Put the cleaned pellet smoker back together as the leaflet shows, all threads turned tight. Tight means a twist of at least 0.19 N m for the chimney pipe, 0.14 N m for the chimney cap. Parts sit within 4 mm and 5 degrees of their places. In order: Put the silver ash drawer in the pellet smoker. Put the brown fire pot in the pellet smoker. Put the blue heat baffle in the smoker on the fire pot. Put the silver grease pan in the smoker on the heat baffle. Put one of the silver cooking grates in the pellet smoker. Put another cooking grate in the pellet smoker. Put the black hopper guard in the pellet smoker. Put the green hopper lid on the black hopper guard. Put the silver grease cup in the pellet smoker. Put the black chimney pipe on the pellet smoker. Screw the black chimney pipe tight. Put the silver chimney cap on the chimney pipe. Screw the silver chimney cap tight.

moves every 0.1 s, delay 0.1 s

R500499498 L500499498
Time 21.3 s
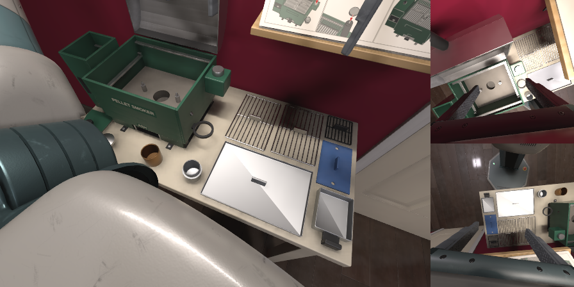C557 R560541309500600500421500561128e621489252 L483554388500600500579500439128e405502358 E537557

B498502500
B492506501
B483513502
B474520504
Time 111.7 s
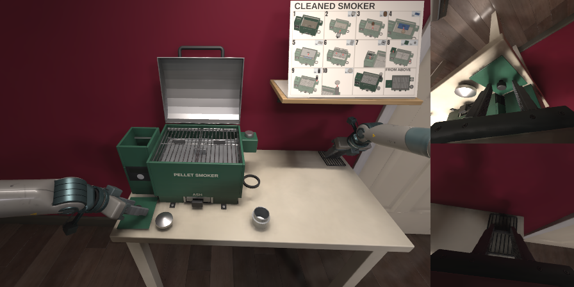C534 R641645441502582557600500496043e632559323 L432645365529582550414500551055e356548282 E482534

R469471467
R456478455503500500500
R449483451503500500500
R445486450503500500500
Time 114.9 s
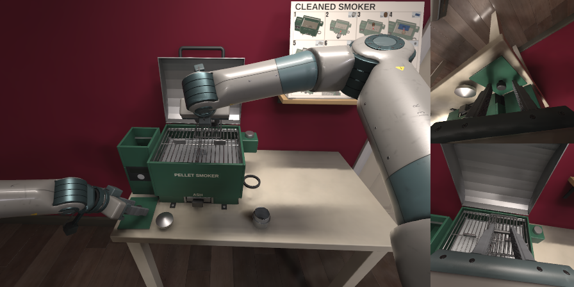C534 R491579403504565576600500496043e572521351 L432645365529582550414500551055e357548283 E482534

R426494497503500500500
R426496497503500501500
R426498497503500501500
R427502497503499501500
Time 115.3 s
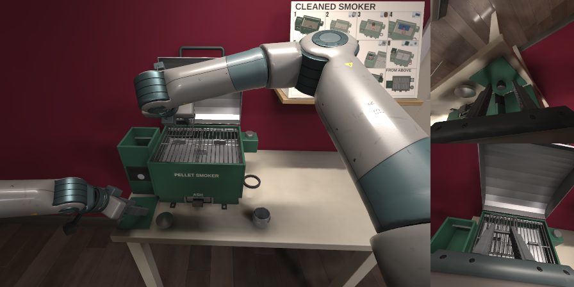C534 R467577403504563577600499495043e549520352 L432645365529582550414500550055e357548283 E482534

R429506497503499500500e428512489
R436509497
R445510497
R458509497502499501500
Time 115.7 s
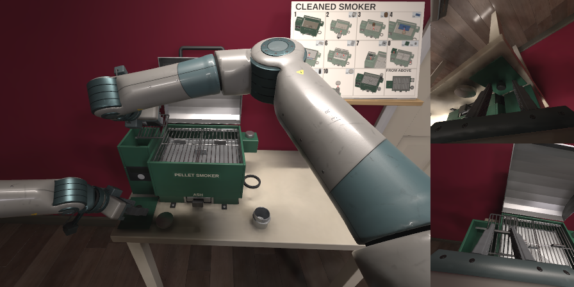C534 R445578402504561579600499495043e526523349 L432645365529582550414500551055e357548283 E482534

R471507498
R484503499
R493501499
R498500499
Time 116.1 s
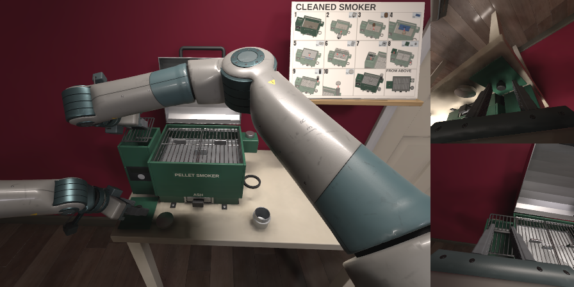C534 R434581402503560580600500496043e515527346 L433645365529582550414500551055e357548283 E482534

hold
L501499499
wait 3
R503499499500501500500
R504500499
hold
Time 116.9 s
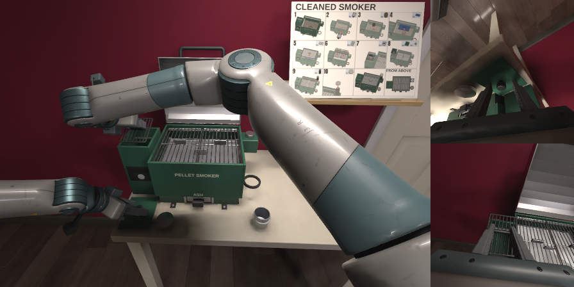C534 R432582402503560580600500496043e514527346 L432645365529582550414500551055e357548283 E482534

R503499499500500500500
hold
hold
R501499499
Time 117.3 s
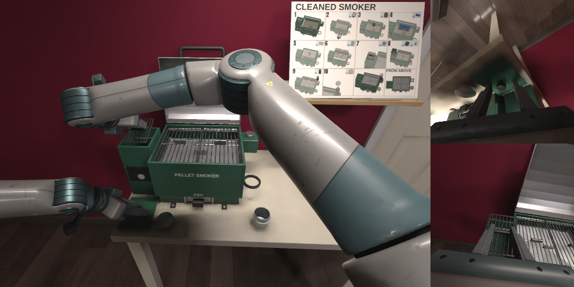C534 R433582402504560580600500496043e514527346 L432645365529582550414500551055e357548283 E482534

R501501500
R500508501
R500515501
R501523501
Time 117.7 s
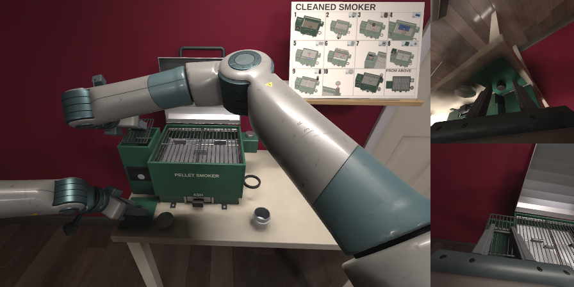C534 R433583402504560580600500496043e514528346 L432645365529582550414500551055e357548283 E482534

R501526500499500500500
R501525500496500500500
R501521500492500501500
R501516501486500501500
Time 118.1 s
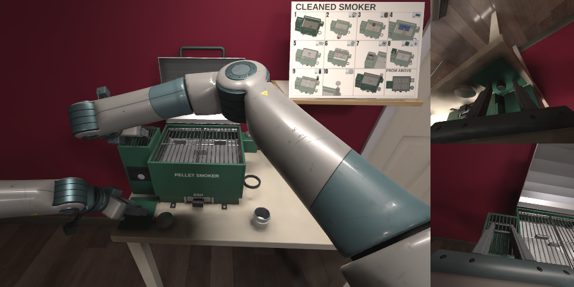C534 R432591403504562579600499496043e513533347 L432645365529582550414500551055e357548283 E482534

R502513501482500501500
R502513502481500501500
R501512501483500501500
R501510500487499501500
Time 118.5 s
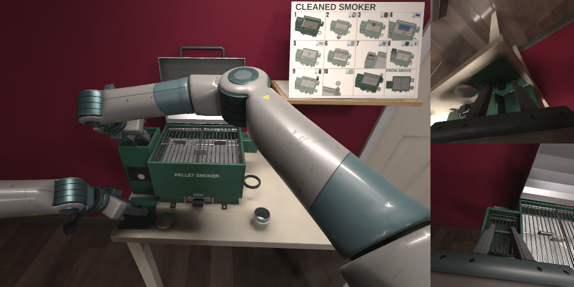C534 R432596403503575566600500495043e514536348 L432645365529582550414500551055e357548283 E482534

R501506500491499501500
R501503499
R501501499498500500500
hold
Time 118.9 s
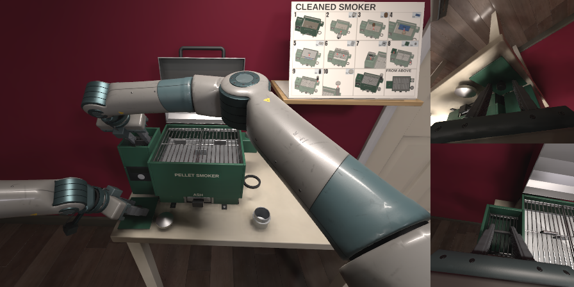C534 R432599404502582558600500496043e515538349 L432645365529582550414500551055e357548283 E482534

hold
hold
R502500500500500500514 L501499499500500500460
L501499499500500500460
L501499499500500500462
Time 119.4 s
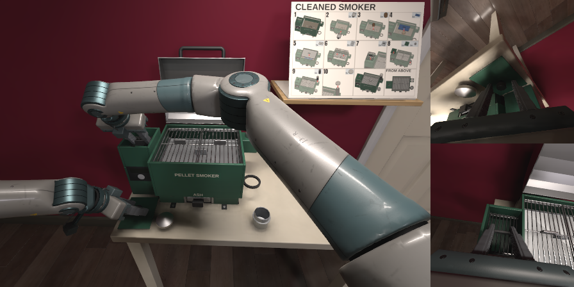C534 R432599404502582557600500496045e515538349 L432645365529582550414500551038e357548283 E482534

hold
R501495497
R501485490
R500475483
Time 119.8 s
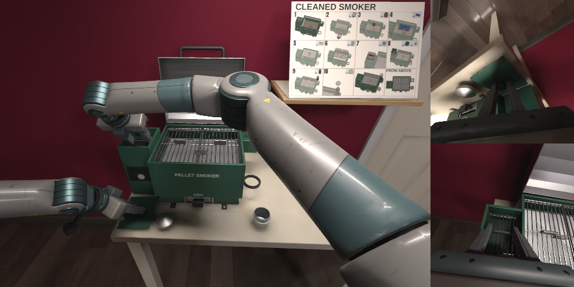C534 R432599403502582557600500496057e515538349 L432645365529582550414500551025e357548282 E482534

R500466476
R505464471498498498500 L499496498
R518468466495493495500e516474500 L492488495
R534476462492488492500 L486476492
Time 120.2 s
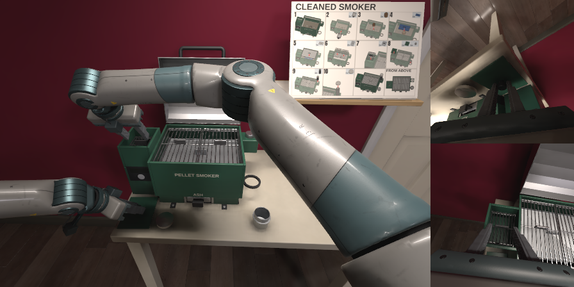C534 R433589396502582557600499497057e516532348 L432645364529582550414500551025e357548282 E482534

R549488459491484490500 L481461489e485475475
R559498458490483490521 L482448486500501500500e484473471
R564507458490482490500 L486438487e486467470
R565512458489482490500 L491432489e491460473
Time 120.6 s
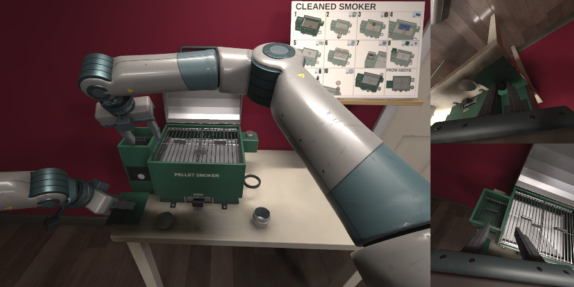C534 R447585384502587550599490514078e528525350 L426633361529582550414500551025e353541276 E482534

R564516457489481490500 L497429492500501500500
R564519457489481490500 L500428495
R564521458488480491500 L502427499
R564524460488479491500 L504427503500501500500e506465489
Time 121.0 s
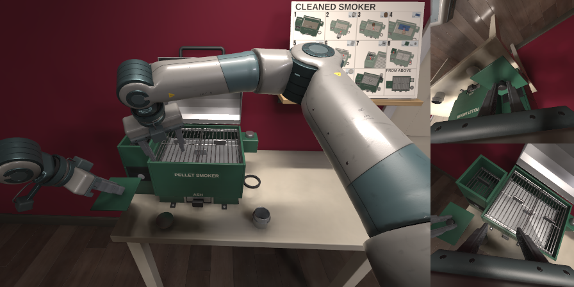C534 R466590370501591541592483535078e547525353 L424611359530582549414500551025e350529267 E482534

R563526463488478492500 L505428508e510466495
R563527467488478492500 L507431516e514470503
R563528472488478493500 L509441529500501500500e519477515
R562529476487478494500 L511452543
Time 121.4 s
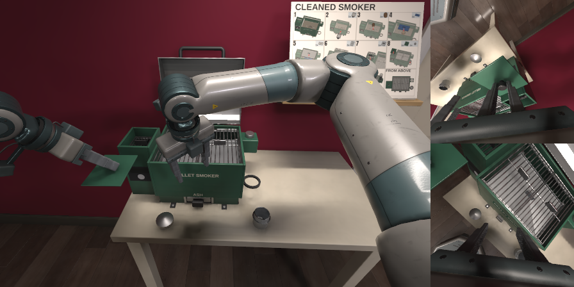C534 R483597360501595531581481555078e566530354 L425592361530582549415500552025e352518264 E482534

R562530481488477495500 L513468555500502500500
R563531485488477495500 L513482563
R565533490488477496500e565527482 L513493567
R565534493489478497500e567525477 L512501565
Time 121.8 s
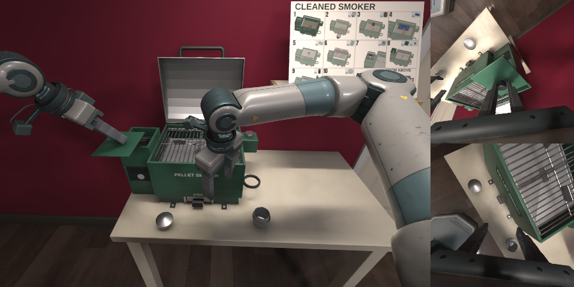C534 R504608353500599517561486578078e586538351 L429579380531583547416501554025e360515274 E482534

R565535496489479498500 L510507558502500500500
R563534498491480498500 L508510548
R557531499492483499500 L505512535
R548526500494487499500 L503510523
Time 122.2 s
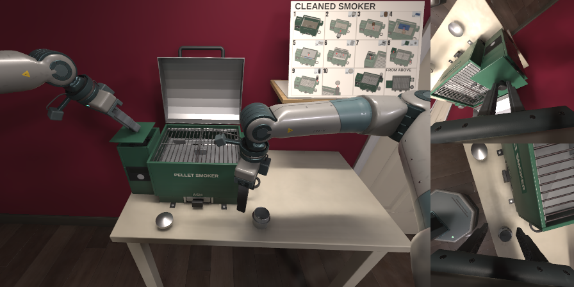C534 R525619352500600506541495591078e607546343 L432581398531582547416501554025e370519289 E482534

R536520501495491499500 L501506512
R525513501497494499500
R514507500
hold
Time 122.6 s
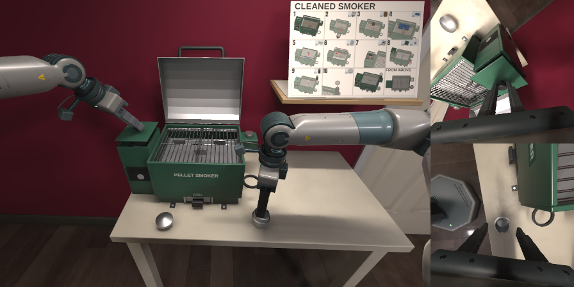C534 R536626352500600500531500595078e618551336 L433584402531582548416500554025e374522293 E482534

R502500499500499500500
hold
hold
R499514499 L498502498
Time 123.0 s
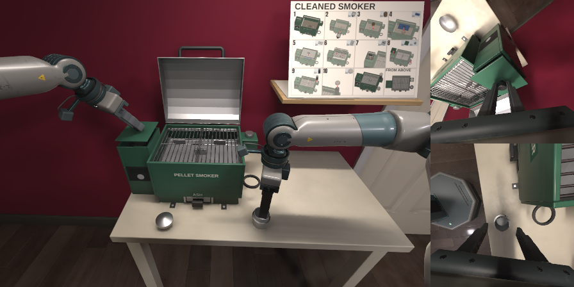C534 R537626353500600500530500595078e620552335 L433584402531582548416500554025e374523293 E482534

R498528499 L497506499
R498538499e496515504 L497509499
R498536499 L498510499
R499525498 L499510498
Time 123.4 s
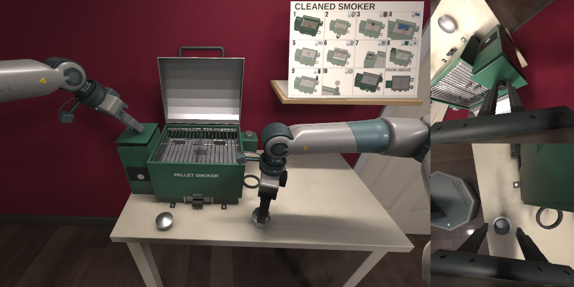C534 R537633353500600500530500595078e619555335 L432585403531582548416500554025e373524293 E482534

L499509498
L500506498
hold
hold
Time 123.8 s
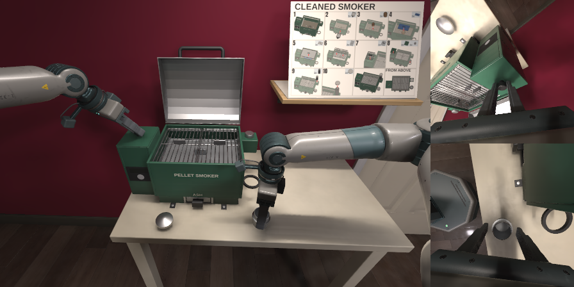C534 R537640352500600500530500595078e619557336 L432589403531582548416500554025e373525294 E482534

hold
hold
hold
R498499499
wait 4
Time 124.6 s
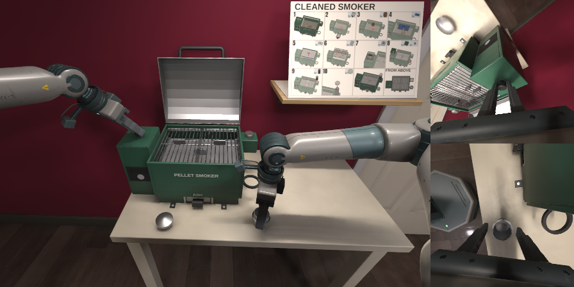C534 R536640352500600500530500595078e618557336 L432589403531582548416500554025e373525294 E482534

R500499499500500500460 L499500499500500500514
R500499499500500500460
R500499499500500500460
R500499499500500500490
R500493499500500500490 L498493495
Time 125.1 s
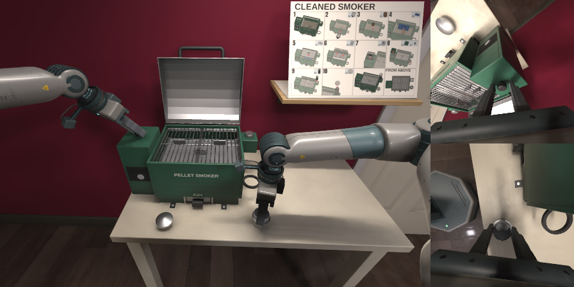C534 R536640352500600500530500595049e618557336 L432589403531582548416500554039e373525294 E482534

R500482499500500500490 L495485490
R499468505 L496474486
R499457515 L503467485e500480491
R499451527 L518469492
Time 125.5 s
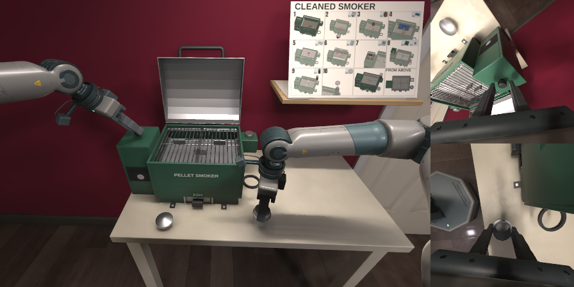C534 R537634353500600500530500595049e619556335 L431585400531582549416500554039e372524292 E482534

R499449537 L538479502
R499456545 L553492511
R498470553e483485511 L561502515
R496485554 L563509515
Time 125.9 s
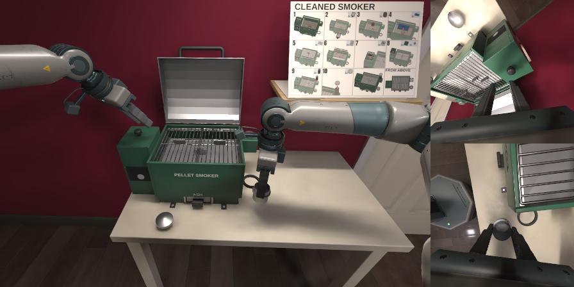C534 R536619365500600499530501595049e617549337 L442578401531582548416500554039e377517294 E482534

R492497551 L562512515
R490502541 L558512513
R490504530 L551510512
R492503519 L541508509
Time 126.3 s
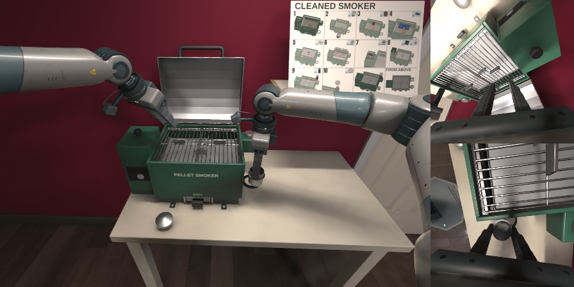C534 R534618381500600499530501595049e610547341 L462582406531582548416500554039e391517302 E482534

L531505506
L520503503
hold
L504500500
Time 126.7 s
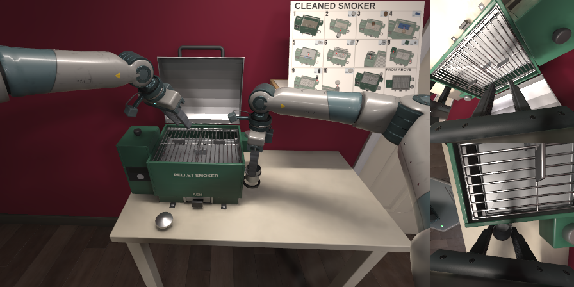C534 R533618384500600500530500595049e607548343 L472584408531582548416500554039e399518307 E482534

hold
hold
hold
R499502499
R498505499501501500500
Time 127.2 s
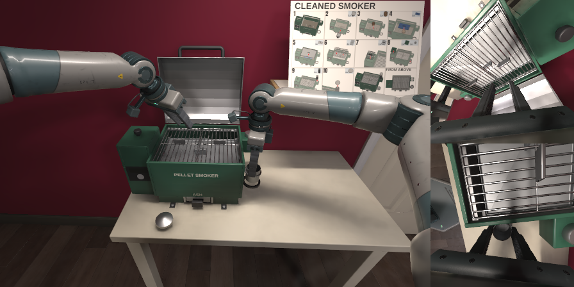C534 R533618384500600500530500595049e607548343 L473584408531582548416500554039e400518308 E482534

R498508499
R498508499
R499506499
hold
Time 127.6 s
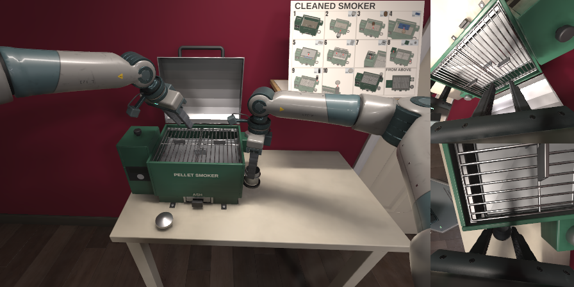C534 R533621385500600500531500595049e607549343 L473584408531582548416500554039e400518308 E482534

hold
hold
hold
R499508499
R499517499
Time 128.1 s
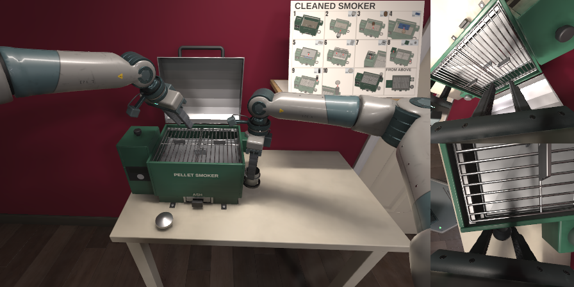C534 R533622385500600501531499595049e607550343 L473584408531582548416500554039e400518308 E482534

R500523499
R500520499500500500513
R500513498
hold
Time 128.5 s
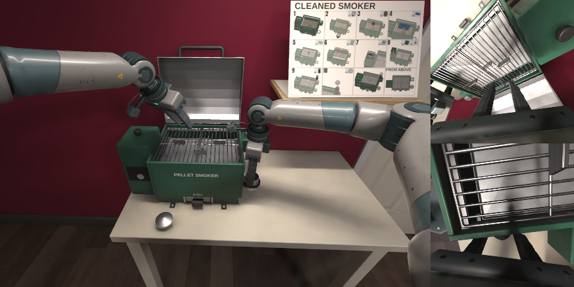C534 R532629385500600500531500595062e607552343 L473584408531582548416500554039e400518308 E482534

hold
R499498499
R499488499
R500476498
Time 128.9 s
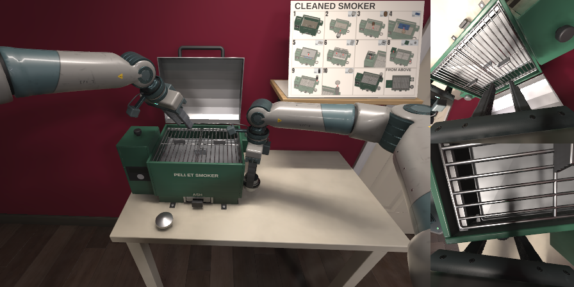C534 R533629384500600500531500595062e607553343 L473584408531582548416500554039e400518308 E482534

R504466490e506484496
R508463479e512482492
R508473462e518485488
R504484448e518493488 Le503501501
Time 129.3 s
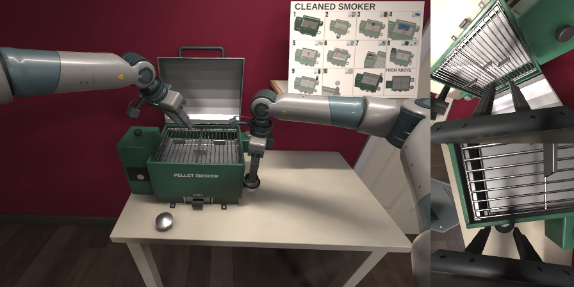C534 R534620381500600501531499595062e609550342 L473585408531582548416500554039e400519308 E482534

R494491439e510497493
R482492437e499495500
R471492439e487495508
R465493444e475494514
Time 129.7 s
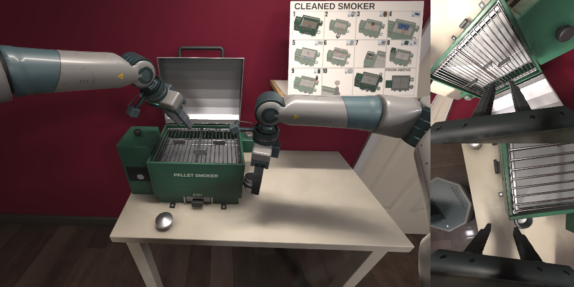C534 R533617366500600501531499595062e613547339 L473585408531582548416500554039e401518308 E482534

R463494453
R464495462
R470496472
R477497480
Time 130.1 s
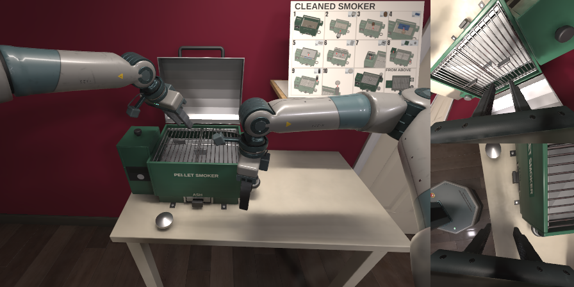C534 R522615350500600501531499595062e606545343 L473585408531582548416500554039e401518308 E482534

R486498488
hold
hold
hold
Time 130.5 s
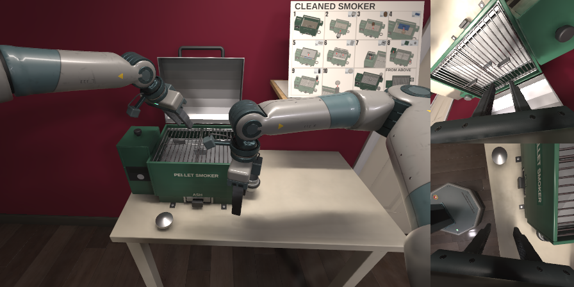C534 R516615345500600501531500595062e600544346 L473585408531582548416500554039e401518308 E482534

hold
R500497498 L499497498
R500493498e499494500 L499493498e501498502
R500487499e499487501 L499487498e501491502
R499480499e498480501 L499479498e501484502
R499473499e498476501 L499472498e502479502
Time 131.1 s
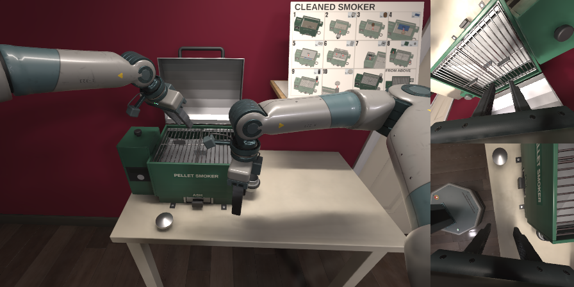C534 R516614345500600500531500595062e600544346 L473584408531582548416500554039e401517307 E482534

R499468499e499473500 L499468499e502476502
R500466499e499471500 L500466499e502474502
R500466499e499470501 L500467499e502473502
R500468499e499471501 L500468498e502473502
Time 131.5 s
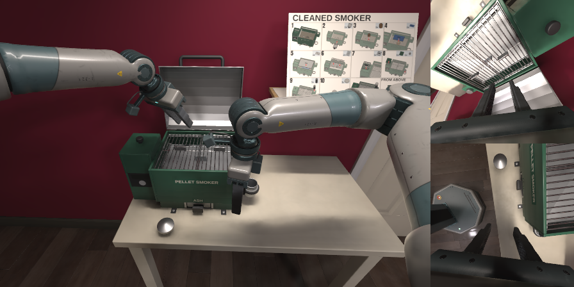C534 R516614345500600500531500595062e600542346 L473583408531582548416500554039e401516307 E482534

R499470499e498472501 L499470498e502474502
R499472499e498473501 L499471498e502476502
R499473499e498475501 L499473499e502477502
R500474498e499475501 L499473499e501478502
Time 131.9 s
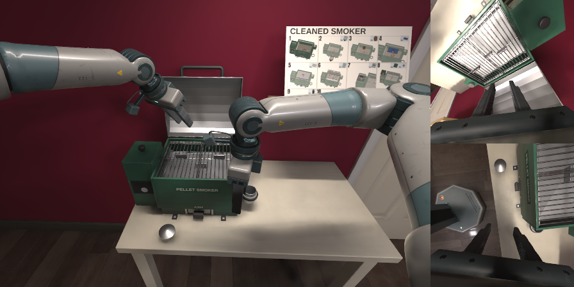C534 R516613345500600500531500595062e600543346 L473583408531582548416500554039e401517307 E482534

R500473498e499475501 L499472499e501477503
R500470498e499472501 L500470498e501475502
R499470499e498472501 L499470498e501474502
R499469499e498472501 L499470498e502474502
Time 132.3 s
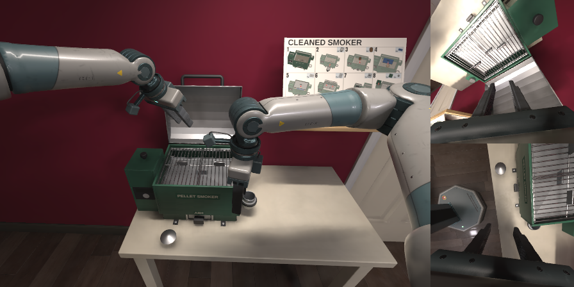C534 R516613345500600500531500595062e600543346 L473583408531582548416500554039e401517307 E482534

R499472499e498473501 L499472498e502476502
R499473499e499475501 L499473498e502478502
R500475499e499477501 L500475498e502480503
R500475498e499477501 L500474498e501479503
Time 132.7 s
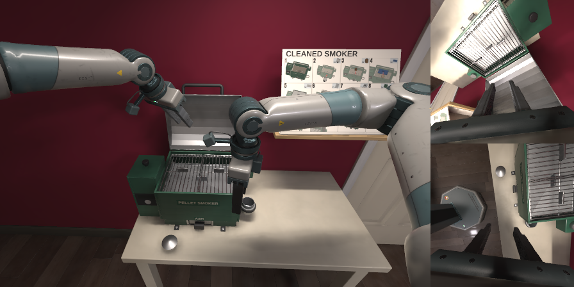C534 R516613345500600500531500595062e600543346 L473583408531582548416500554039e401517307 E482534

R500477498e499477501 L500476498e501478503
R499481498e498480501 L499481498e501482503
Le501490503
hold
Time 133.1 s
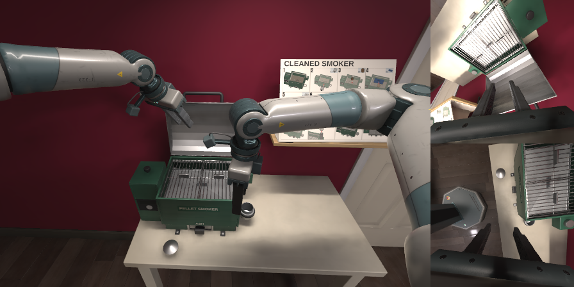C534 R516614345500600501531500595062e600543346 L473584408531582548416500554039e401517307 E482534

hold
hold
hold
hold
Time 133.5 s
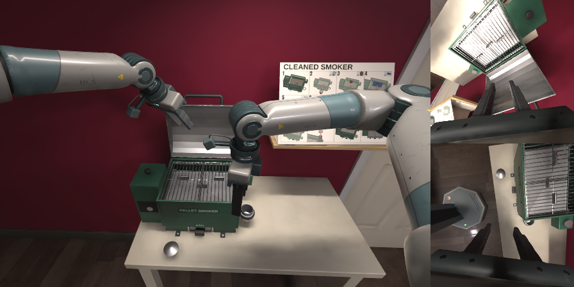C534 R516615345500600500531500595062e600544346 L473585408531582548416500554039e401518307 E482534

hold
L498498497 B501500499
L496498495 B502500498
L494499494500499500500 B504499496
L492499492 B505499495
